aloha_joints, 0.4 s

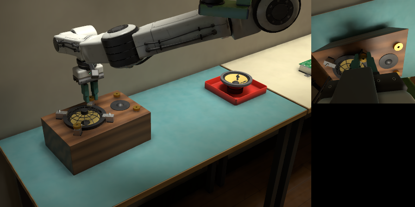R joints -24 74 98 61 -79 -76 -2, 895 -117 958, 0 0 -100, -62 -79 0, 23. Torso joints 577. Base. Camera 329 967 1650, 25 -82 -51, -96 -29 0
[-0.414, 1.290, 1.707, 1.070, -1.385, -1.320, -0.035, 0.24, 0.577, 0.000, 0.000, 0.000]

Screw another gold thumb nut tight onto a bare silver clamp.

[-0.412, 1.309, 1.739, 1.071, -1.417, -1.302, 0.886, 0.14, 0.577, 0.000, 0.000, 0.000]
